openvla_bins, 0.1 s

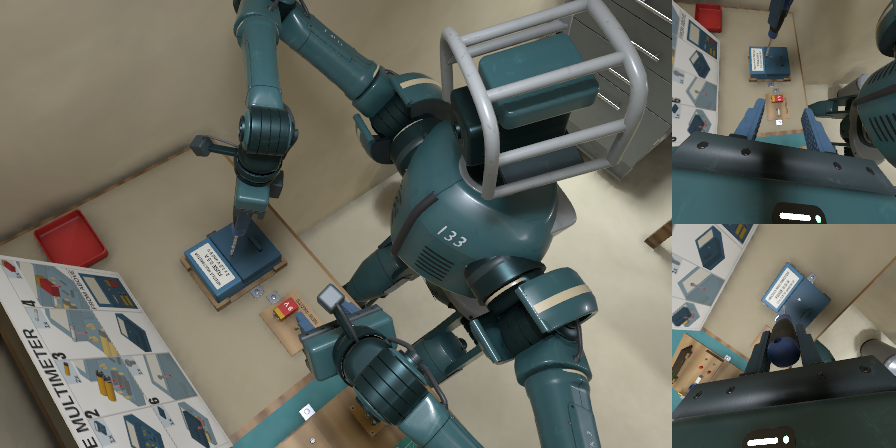R -156 -19 843, -30 51 81, -2 -85 53, 33. L -19 128 712, -36 -20 91, 91 -30 29, 52. Base. Camera 970, 10 -52 -85

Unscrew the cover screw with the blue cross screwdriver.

123 122 131 122 153 153 1 128 128 128 128 128 128 120 128 128 128
